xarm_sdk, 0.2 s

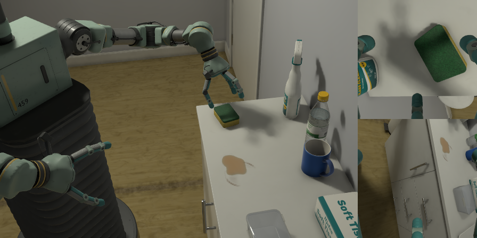R 453 -81 231, 0 79 -62, 96 18 23, 142, tips 0 -82 147, 71 41 147, -71 41 147. L 448 525 98, 54 -7 -84, -53 -80 -28, 118, tips 0 67 147, 58 -34 147, -58 -34 147. Camera 1124 -445 966, -54 56 -63, 76 65 -7
right.set_servo_cartesian([453.3, -81.1, 231.4, 159.9, -49.0, 115.8])
right.set_gripper_position(850)
right.move_thumb(0.0, -81.8, 146.7)
right.move_index(70.7, 40.8, 146.7)
right.move_middle(-70.7, 40.8, 146.7)
left.set_servo_cartesian([447.6, 525.2, 98.2, -161.7, -28.4, -42.6])
left.set_gripper_position(708)
left.move_thumb(0.0, 67.1, 146.7)
left.move_index(58.0, -33.8, 147.1)
left.move_middle(-58.0, -33.8, 147.1)

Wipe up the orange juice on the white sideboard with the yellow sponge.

right.set_servo_cartesian([453.7, -81.0, 231.2, 159.8, -49.0, 115.9])
left.set_servo_cartesian([447.3, 525.3, 98.2, -161.5, -28.3, -42.7])
left.set_gripper_position(709)
left.move_thumb(0.0, 67.2, 146.7)
left.move_index(58.3, -34.1, 147.1)
left.move_middle(-58.3, -34.1, 147.1)
